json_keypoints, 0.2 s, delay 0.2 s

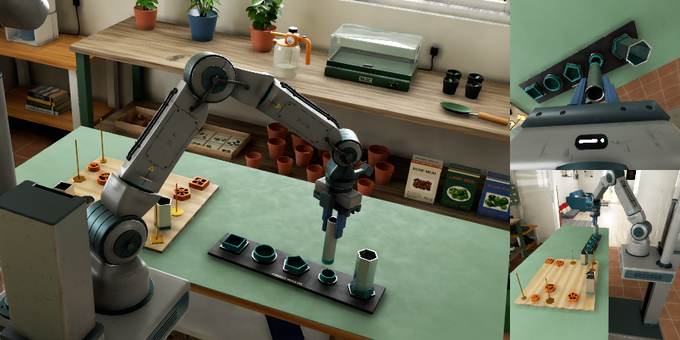R 415 -384 166, -1 0 -100, -43 -91 0, 29. Base. Camera -868 -679 1047, 81 32 -49, 40 -91 6
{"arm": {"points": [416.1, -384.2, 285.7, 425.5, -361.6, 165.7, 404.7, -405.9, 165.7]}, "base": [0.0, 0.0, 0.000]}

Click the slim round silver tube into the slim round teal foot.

{"arm": {"points": [417.1, -389.0, 262.3, 420.8, -380.1, 142.2, 412.3, -398.2, 142.3]}, "base": [0.1, 0.0, 0.000]}
